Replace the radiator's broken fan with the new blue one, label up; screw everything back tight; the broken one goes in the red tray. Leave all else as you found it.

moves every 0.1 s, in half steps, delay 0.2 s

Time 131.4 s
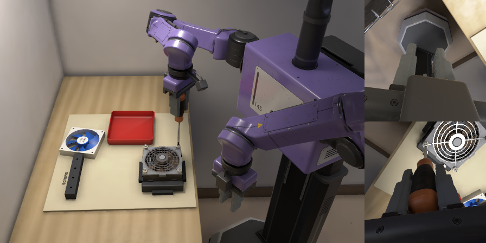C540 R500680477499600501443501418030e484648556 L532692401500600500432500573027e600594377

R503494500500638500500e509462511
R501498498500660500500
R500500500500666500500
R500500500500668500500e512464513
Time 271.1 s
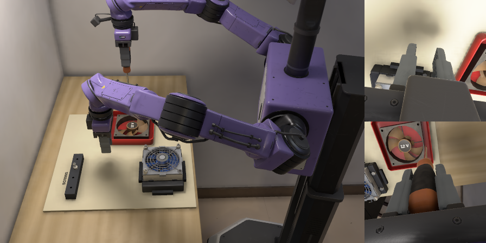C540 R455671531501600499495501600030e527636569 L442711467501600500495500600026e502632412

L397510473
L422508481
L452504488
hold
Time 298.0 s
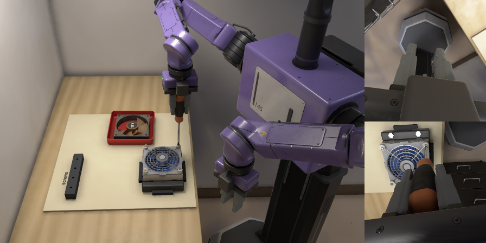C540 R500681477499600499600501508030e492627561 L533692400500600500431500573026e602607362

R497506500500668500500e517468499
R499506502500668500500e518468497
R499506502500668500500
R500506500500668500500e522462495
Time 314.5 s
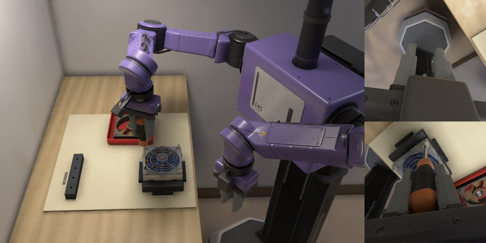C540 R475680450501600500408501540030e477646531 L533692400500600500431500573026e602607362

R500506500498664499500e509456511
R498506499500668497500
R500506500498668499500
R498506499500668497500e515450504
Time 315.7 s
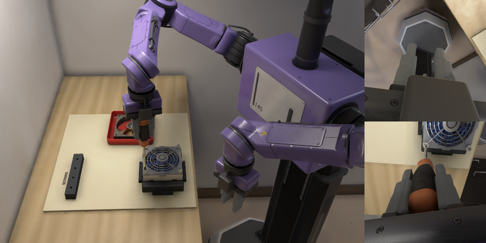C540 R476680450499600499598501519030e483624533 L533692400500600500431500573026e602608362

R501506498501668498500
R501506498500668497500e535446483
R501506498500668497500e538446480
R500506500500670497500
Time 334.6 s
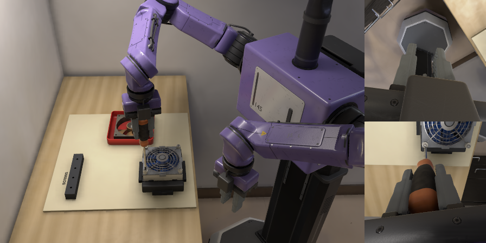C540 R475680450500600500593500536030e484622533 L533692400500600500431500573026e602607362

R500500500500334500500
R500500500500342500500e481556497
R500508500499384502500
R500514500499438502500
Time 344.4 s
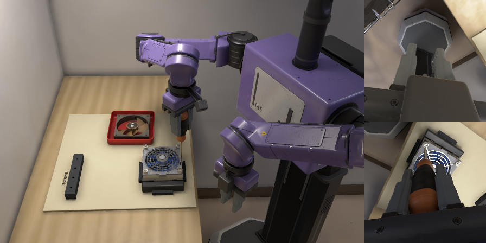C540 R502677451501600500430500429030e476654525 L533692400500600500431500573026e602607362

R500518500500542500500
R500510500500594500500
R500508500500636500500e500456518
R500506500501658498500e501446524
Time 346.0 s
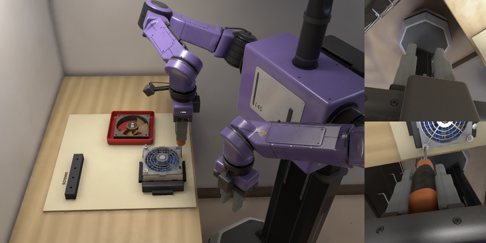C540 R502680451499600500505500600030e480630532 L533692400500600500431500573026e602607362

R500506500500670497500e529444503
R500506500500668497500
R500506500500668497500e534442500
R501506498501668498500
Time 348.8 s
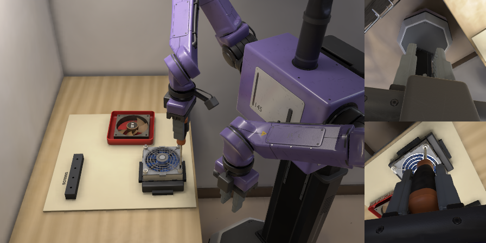C540 R502679451501600500474500403030e508594529 L533692400500600500431500573026e602608362

R500500500498348499500e439562514
R500500500500348500500
R500500500500348500500e448562506
R500500500499348502500
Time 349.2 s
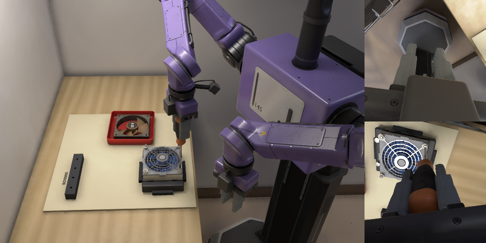C540 R502679451501600500552500415030e497603532 L533692400500600500431500573026e602607362

R500500500500348500500e455562504
R500500500498356499500
R500506500500394500500
R500512500500444500500
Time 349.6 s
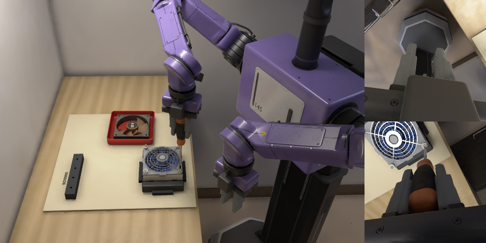C540 R502679451500600501598500478030e490612533 L533692400500600500431500573026e602608362

R500512500500518500500e498500499
R501510498500580500500e514476499
R501506498500624500500e525460498
R501506498500644500500
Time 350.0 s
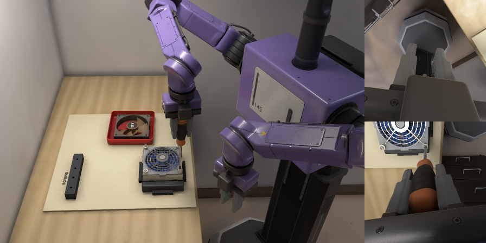C540 R502681451500600501598500520030e487617533 L533692400500600500431500573026e602608362

R501506498500652500500
R500506500498654499500e546442495
R500506500500656500500
R500506500500656500500e550446490
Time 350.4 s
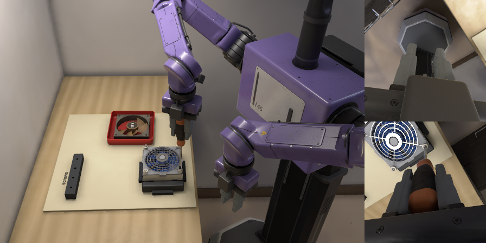C540 R502681451500600501590500455030e492610532 L533692400500600500431500573026e602607362

R500506500500656500500
R500506500500656500500e561446481
R500506500500656500500
R500506500501656498500e572446474
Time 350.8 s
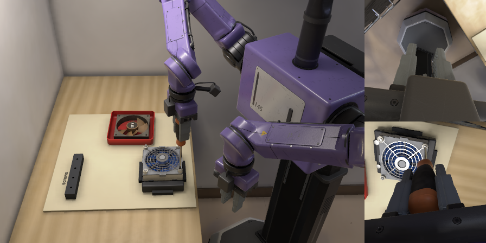C540 R502681451500600500530500405030e499601531 L533692400500600500431500573026e602607362

R500506500501656498500
R500506500501656498500e581452463
R500506500501656498500
R500506500501648498500e582464459
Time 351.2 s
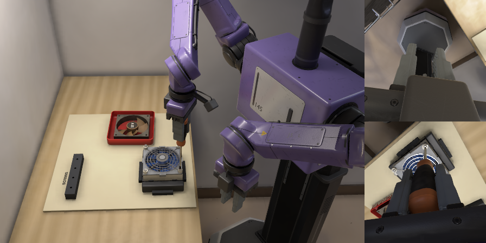C540 R502681451500600499452500412030e510592528 L533692400500600500431500573026e602607362

R502500501501612498500
R502494501501560498500
R502492501501482498500
R502492501501416498500e447520529
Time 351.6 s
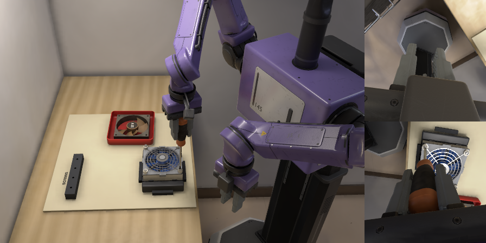C540 R502681451500600499405500470030e523586522 L533692400500600500431500573026e602608362

R502494501500368497500e417534540
R499498502498354499500
R497498500498388499500
R497498500500432500500
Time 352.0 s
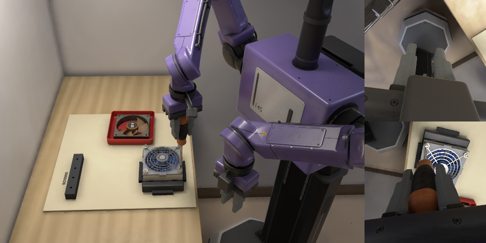C540 R502680451500600500415500448030e519588524 L533692400500600500431500573026e602608362

hold
hold
hold
R500500500
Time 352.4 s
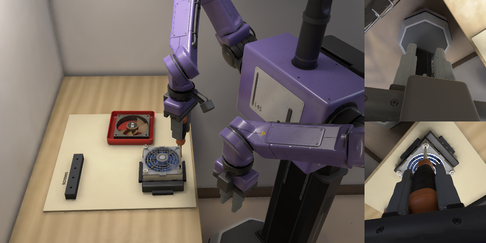C540 R502680451501600500449501414030e511591528 L533692400500600500431500573026e602607362

R500500500499492502500e490506505
R500500500497452500500e470522514
R502500501498404499500
R502500501498364499500e431554523
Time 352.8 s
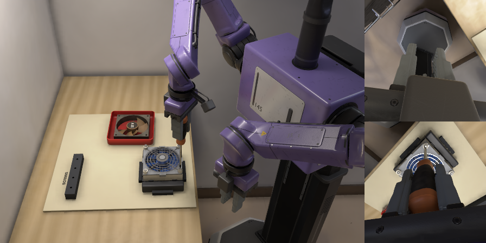C540 R502679451501600500451501413030e511592528 L533692400500600500431500573026e602607362

R499500502500346500500
R498500499500340500500e428566517
R498500499500338500500
R500500500500336500500e438568511
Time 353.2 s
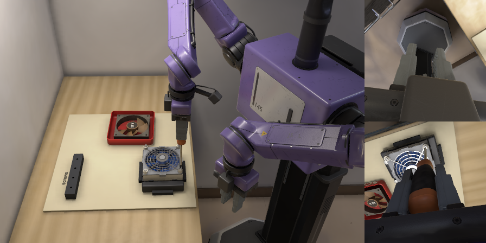C540 R502679451501600500506500400030e502598531 L533692400500600500431500573026e602607362

R500500500500334500500
R499500502498334499500e449566507
R499500502498336499500
R500500500498336499500e458566504
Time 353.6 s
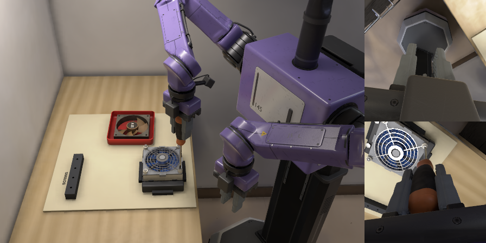C540 R502680451501600501580500439030e493608533 L533692400500600500431500573026e602607362

R500500500499336502500
R500500500499334502500e464566499
R500498500499336502500
R500500500500336500500e470564495
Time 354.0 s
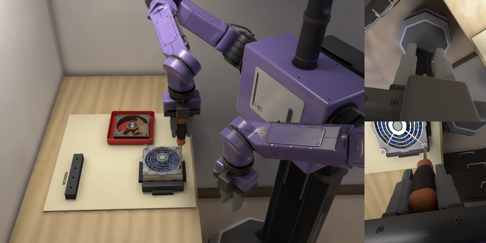C540 R502680451501600501598499522030e486618533 L533692400500600500431500573026e602608362

R500500500500336500500
R500500500500334500500e474564494
R500500500498342499500
R500506500500382500500
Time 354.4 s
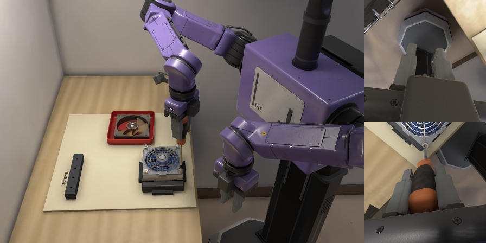C540 R502680451500600500546500589030e482627532 L533692400500600500431500573026e602608362

R500514500500440500500
R500514500500520500500e499504502
R500512500500588500500e507478504
R500512500500634500500e515458507
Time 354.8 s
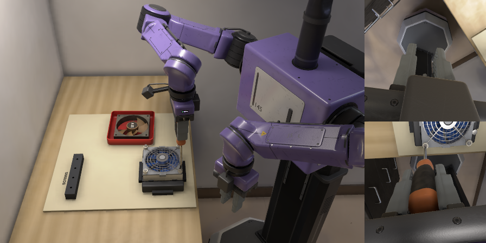C540 R502680451500600500479500598030e479634531 L533692400500600500431500573026e602607362

R500512500500656500500e519448508
R500512500501664498500e522444505
R500512500501668498500e525444505
R500512500501668498500e527442502
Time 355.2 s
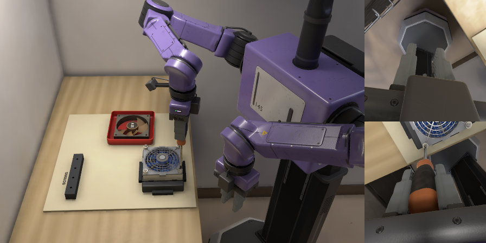C540 R502680451499600500530500595030e481629532 L533692400500600500431500573026e602607362

R500512500501670498500e530442502
R500512500501670498500e533442499
R500512500500670497500e535440498
R500512500501668496500e539440497
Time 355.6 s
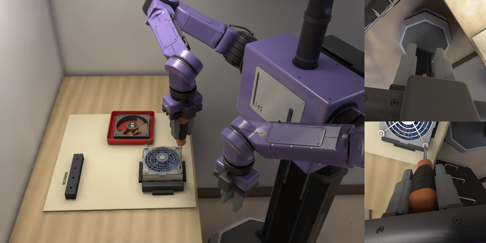C540 R502680451499600500592501539030e485620533 L533692400500600500431500573026e602607362

R500512500501668496500e544438495
R500512500501668496500e546440492
R500512500500670497500e550440490
R500512500500670497500e556440487
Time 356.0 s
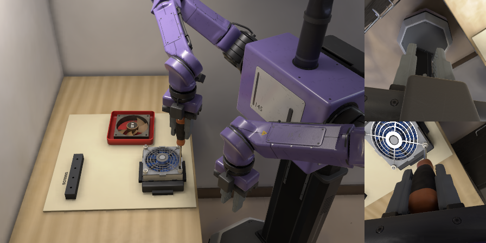C540 R502680451499600500589501455030e491611533 L533692400500600500431500573026e602608362

R502512501500670497500e561438484
R500512500500670497500e566438480
R500512500500670497500e572440474
R500512500500670497500e577442468
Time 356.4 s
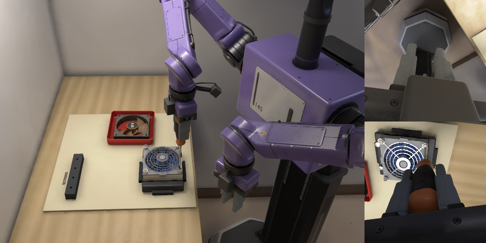C540 R502680451499600500523500403030e499601531 L533692400500600500431500573026e602608362

R500512500500670497500e582446465
R500512500500670497500e587450459
R499512502500662497500
R499504502500622497500
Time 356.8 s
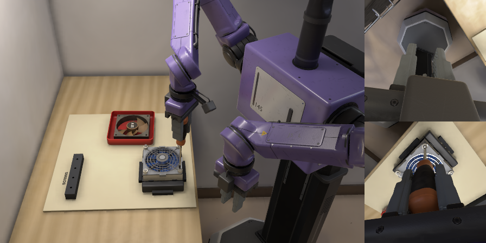C540 R502680451499600500440499420030e511592528 L533692400500600500431500573026e602607362

R499498502500566497500
R500498503501486498500
R499498502501418498500e449522523
R499498502500370500500
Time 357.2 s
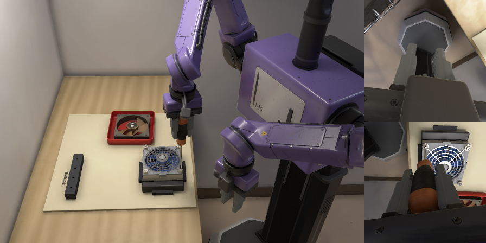C540 R502680451499600499403499477030e523586523 L533692400500600500431500573026e602608362

R497498500498346499500e410548539
R498498499498338499500
R500498500498336499500e413560531
R500498500500336500500
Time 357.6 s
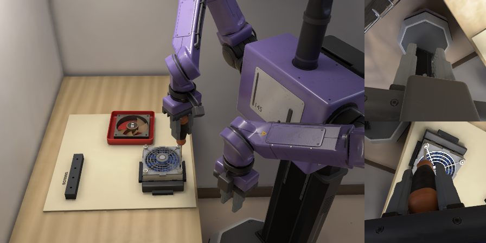C540 R502680451500600500427500432030e514590526 L533692400500600500431500573026e602608362

R500498500500336500500e422564523
R499500502500336500500
R499500502498336499500e433568514
R499500502498336499500
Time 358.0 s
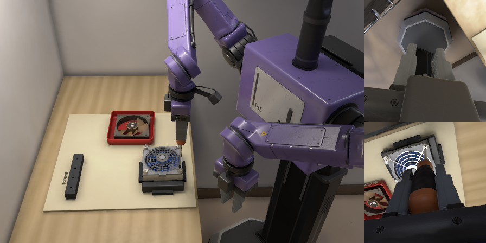C540 R502680451501600500505500400030e502598531 L533692400500600500431500573026e602608362

R500500500498336499500e445568509
R500500500499336502500
R500500500499336502500e455566501
R500500500499336502500
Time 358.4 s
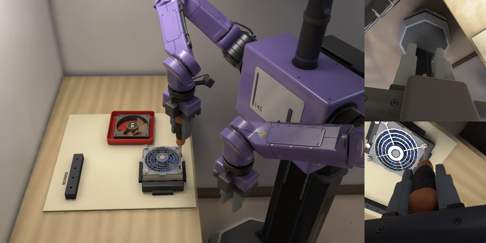C540 R502680451501600501580500440030e492608533 L533692400500600500431500573026e602607362

R500500500500336500500e462566499
R500500500500336500500
R500500500500334500500
R500500500500334500500e471562494
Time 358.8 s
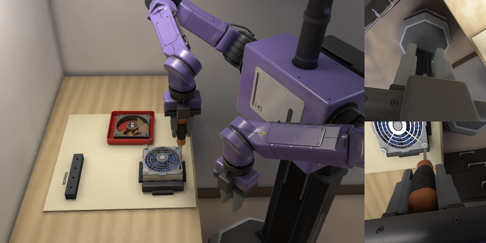C540 R502680451500600500598500522030e486618533 L533692400500600500431500573026e602607362

R500500500498334499500
R500500500498336499500e474568494
R498502499498344499500
R500508500499384502500
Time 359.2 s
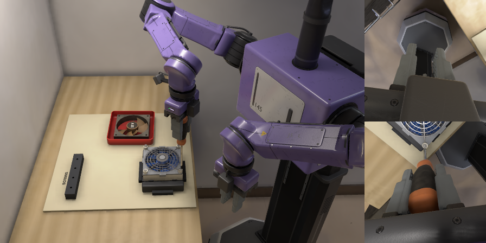C540 R502680451500600501546500589030e481627532 L533692400500600500431500573026e602607362

R500514500499438502500
R502512501500518500500e500502500
R500512500500586500500e507478504
R500512500501634498500e513458506
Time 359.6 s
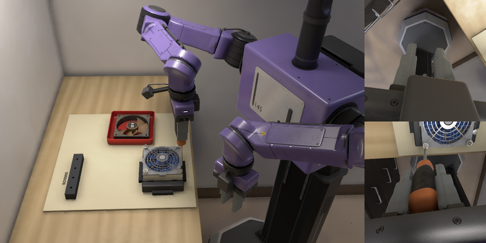C540 R502680451500600500479500598030e479635531 L533692400500600500431500573026e602607362

R498512499501658498500e518448507
R500512500501666498500e522444505
R500512500501668498500e525442505
R500512500501668498500e527442505
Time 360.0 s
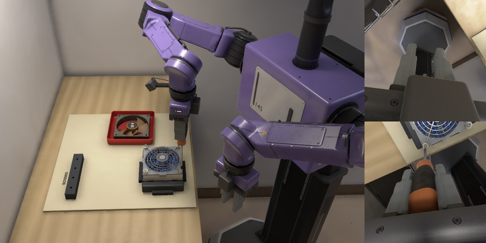C540 R502680451500600500530500595030e480630532 L533692400500600500431500573026e602607362

R498512499501668498500e530442502
R498512499501670498500e531442500
R498512499501670498500e535440498
R498512499503670500500e538438498
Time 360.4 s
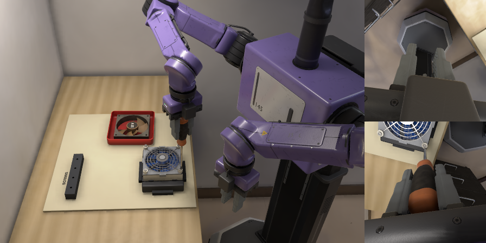C540 R502680451500600500592500539030e484621533 L534692400500600500431500573026e602608362

R497512500502662501500e539440497
R497512500502620501500
R496512502502574501500
hold
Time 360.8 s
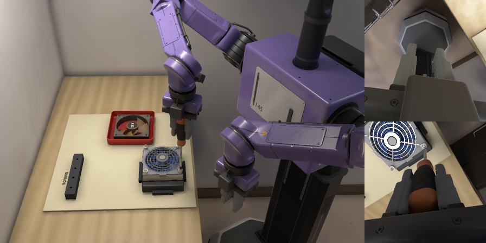C540 R502680451501600500589499455030e490612533 L534692400500600500431500573026e602608362

hold
hold
hold
R497512503502550501500
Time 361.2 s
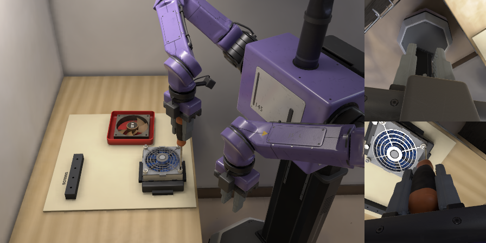C540 R502680451501600500571499430030e492608533 L534692400500600500431500573026e602607362

R497510503503598500500e533462492
R497510503503642500500e550444487
R497510503503660500500e558440481
R497510503504666498500e566436475
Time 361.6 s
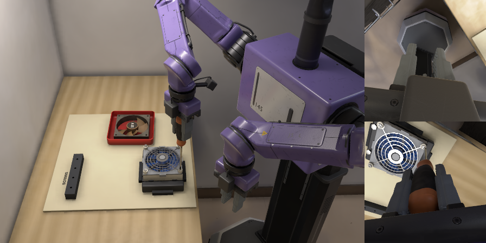C540 R502680451501600499558499419030e494606533 L533692400500600500431500573026e602607362

R497510503504668498500e573436470
R499510504504670498500e579438465
R499510504504670498500e586442460
R499510504505670497500e590446456
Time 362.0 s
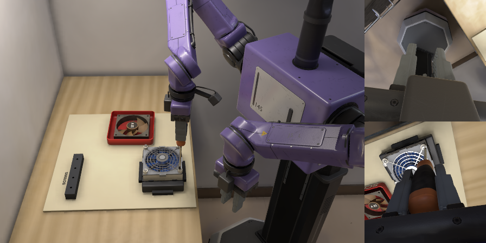C540 R502680451500600498480498402030e503597531 L533692400500600500431500573026e602607362

R499510504505662497500e598450449
R499504504503622497500e580462458
R499492502501566498500
R499490502500486500500
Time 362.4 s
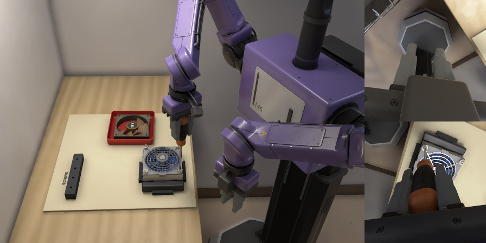C540 R502681451500600499412500452030e517588525 L533692400500600500431500573026e602608362

R500490503500416500500e457520523
R499494502500368500500e426536535
R497498500500346500500
R497500500500340500500e411554534
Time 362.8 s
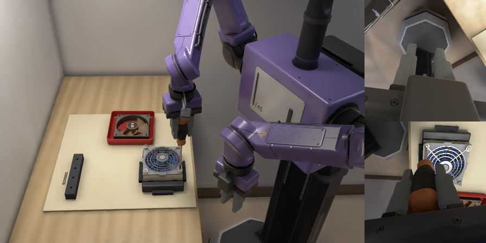C540 R502680451501600500406501465030e521586524 L533692400500600500431500573026e602607362

R498500499498338499500
R500500500498336499500e417564530
R500498500497336500500
R500500500497336500500e431566520
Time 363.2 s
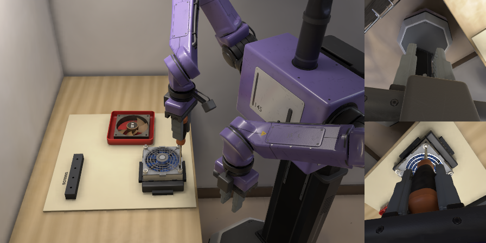C540 R502680451501600500462501407030e508594529 L533692400500600500431500573026e602608362

R500500500497336500500
R500500500500336500500e440566509
R500500500500336500500
R500500500500336500500e449566504
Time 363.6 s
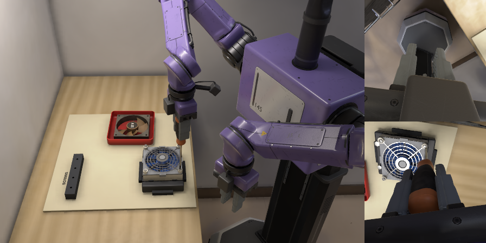C540 R502680451501600500546500411030e497604532 L533692400500600500431500573026e602608362

R500500500500334500500
R499500502500334500500e457566501
R499500502499334502500
R500500500497336500500e464568499
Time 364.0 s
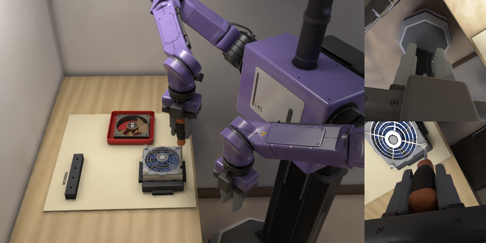C540 R502680451501600501598499478030e489613533 L533692400500600500431500573026e602607362

R500500500497336500500
R500500500500336500500e471564494
R500500500500336500500
R500500500500336500500e477562491
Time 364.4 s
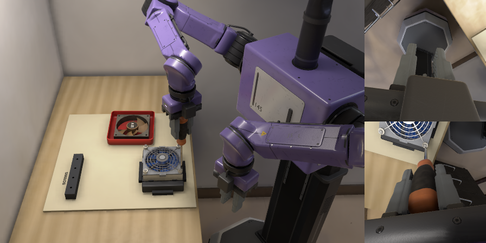C540 R502680451500600500579500561030e483623533 L533692400500600500431500573026e602607362

R500500500500342500500
R500508500499382502500
R500514500499438502500
R500516500500516500500e499504502
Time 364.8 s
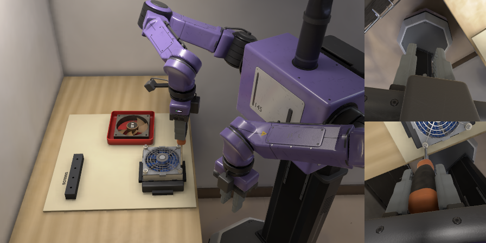C540 R502680451500600500505500600030e480632532 L533692400500600500431500573026e602608362

R500512500500582500500e506480505
R500512500501626498500e512462508
R500512500501648498500e515456507
R500512500501654498500
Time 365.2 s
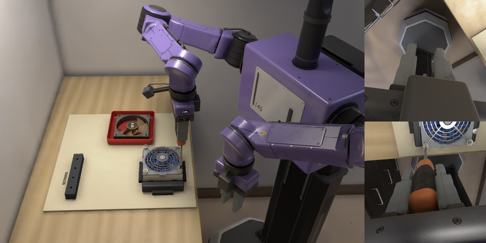C540 R502680451499600500491500600030e479634532 L533691400500600500431500573026e602607362

R500512500501658498500
R500512500501658498500e525446505
R500512500501658498500e526446504
R500512500501658498500e527448502
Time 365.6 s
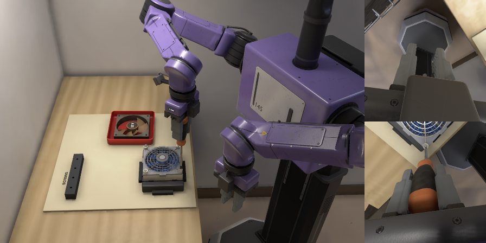C540 R502680451499600500562500578030e482626533 L533692400500600500431500573026e602607362

R500512500500658497500e530446499
R500512500500660497500e533446499
R500512500500660497500e537444497
R500512500500660497500e539444494
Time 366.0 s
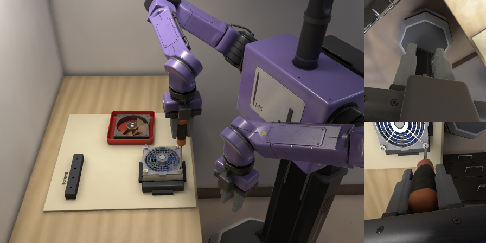C540 R502680451499600500600501508030e486618533 L533692400500600500431500573026e602608362

R500512500500658497500e543444492
R500512500500658497500e547444490
R500508497500658497500e552442489
R498508499498660499500e556442487
